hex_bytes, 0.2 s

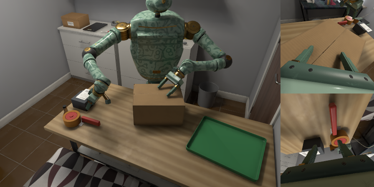R -319 785 958, -48 86 19, -38 -1 -93, 66. L 129 739 1023, -71 58 -40, -49 0 87, 88. Base. Camera 919, -1 60 80, 100 2 0

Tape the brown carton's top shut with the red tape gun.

85987E8F280080080066C800800800800800800327800800800
